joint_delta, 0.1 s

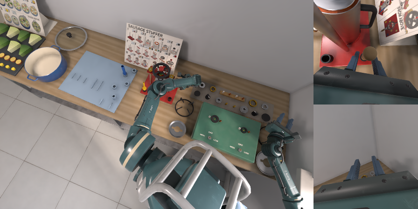R joints 72 60 -74 112 1 -55 82, 629 -282 331, 99 -6 -10, -6 -100 0, 35. L joints 85 23 -113 54 -108 88 -52, 589 334 70, -2 58 -81, 100 4 1, 38. Torso joints 451. Base. Camera 48 126 1081, 29 20 -93, 61 -79 2

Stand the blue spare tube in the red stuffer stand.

L521494506518508527508500 B500500500
